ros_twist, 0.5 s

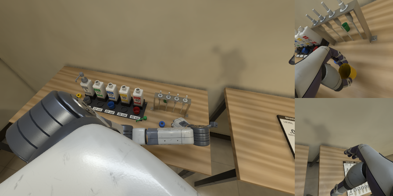R 625 -25 573, 0 0 -100, 100 0 0, 96, tips 15 -12 123, 21 106 124, 4 106 125, -13 107 122, -28 104 102. L 451 132 81, 2 1 -100, -38 -92 -2, 35, tips 15 -20 124, 24 -70 125, 7 -71 125, -9 -40 58, -21 -40 53. Base. Head 44 52. Camera 104 52 774, 44 42 -79, 69 -72 0

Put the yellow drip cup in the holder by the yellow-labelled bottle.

right_twist: {linear: {x: 0.000, y: 0.000, z: 0.000}, angular: {x: 0.00, y: 0.00, z: 0.00}}
right_gripper: {position: 0.096}
right_thumb: {thumb_x: 0.000, thumb_y: 0.000, thumb_z: 0.000}
right_index: {index_x: 0.000, index_y: 0.000, index_z: 0.000}
right_middle: {middle_x: 0.000, middle_y: 0.000, middle_z: 0.000}
right_ring: {ring_x: 0.000, ring_y: 0.000, ring_z: 0.000}
right_little: {little_x: 0.000, little_y: 0.000, little_z: 0.000}
left_twist: {linear: {x: -0.075, y: 0.259, z: 0.024}, angular: {x: -0.01, y: 0.00, z: 0.63}}
left_gripper: {position: 0.020}
left_thumb: {thumb_x: 0.000, thumb_y: 0.000, thumb_z: 0.000}
left_index: {index_x: 0.000, index_y: 0.000, index_z: 0.000}
left_middle: {middle_x: 0.000, middle_y: 0.000, middle_z: 0.000}
left_ring: {ring_x: -0.002, ring_y: -0.003, ring_z: -0.003}
left_little: {little_x: 0.000, little_y: 0.000, little_z: 0.000}
cmd_vel: {linear: {x: 0.000, y: 0.000}, angular: {z: 0.000}}
head: {pan: 0.00, tilt: 0.00}
